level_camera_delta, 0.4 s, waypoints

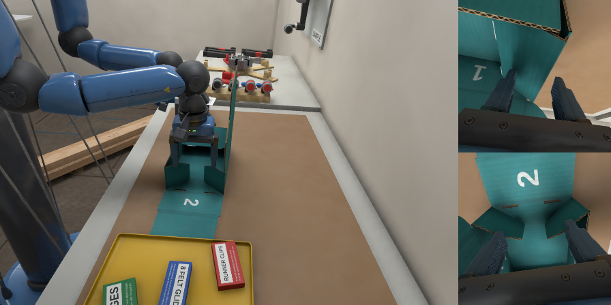R -67 419 619, 1 100 5, -100 1 2, 87. L -40 422 813, 51 86 -4, 7 0 100, 54. Base. Camera 512, 3 53 85, 100 -5 0

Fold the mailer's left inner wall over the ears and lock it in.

R499511499500500501501 L501515498500500501500 B500500500
